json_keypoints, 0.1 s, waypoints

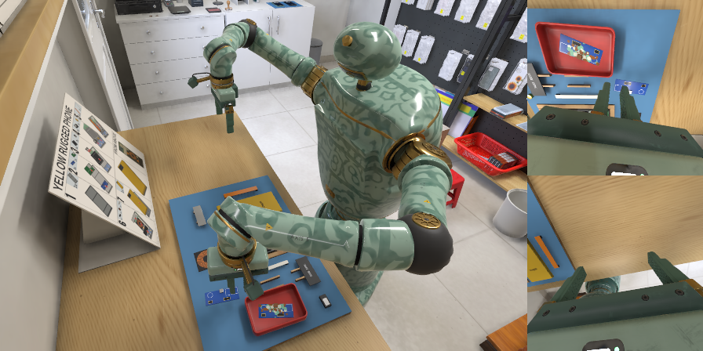R 467 -228 149, 0 0 -100, 0 -100 0, 110. L 598 293 68, 0 1 -100, 97 -22 0, 19. Base. Camera 686 597 667, -30 -68 -67, -92 38 3
{"right": {"points": [467.6, -227.6, 269.0, 467.4, -162.7, 149.0, 467.4, -292.7, 149.1]}, "left": {"points": [598.2, 292.4, 187.9, 616.8, 288.9, 67.8, 578.9, 297.6, 68.0]}, "base": [0.0, 0.0, 0.000]}

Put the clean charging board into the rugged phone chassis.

{"right": {"points": [467.3, -228.0, 268.5, 467.1, -163.0, 148.5, 467.2, -293.0, 148.6]}, "left": {"points": [624.6, 271.8, 177.2, 644.7, 268.8, 57.3, 606.4, 275.5, 57.0]}, "base": [0.1, 0.0, 0.000]}
